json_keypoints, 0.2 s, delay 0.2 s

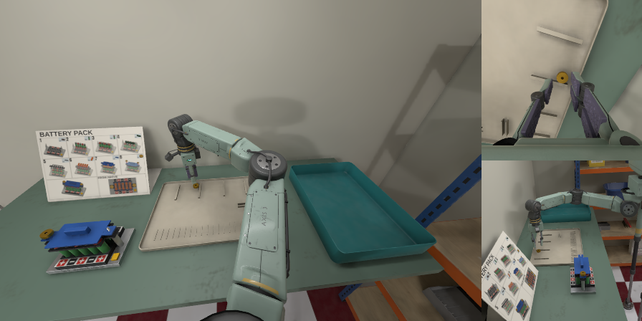R 820 134 72, 0 0 -100, 97 25 0, 32. Base. Camera 243 -11 560, 81 -10 -58, -12 -99 0
{"arm": {"points": [820.2, 134.4, 191.6, 794.8, 127.5, 71.6, 845.3, 140.5, 71.5]}, "base": [0.0, 0.0, 0.000]}

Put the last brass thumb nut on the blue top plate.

{"arm": {"points": [821.4, 134.1, 180.7, 795.7, 127.2, 60.8, 846.3, 140.2, 60.6]}}
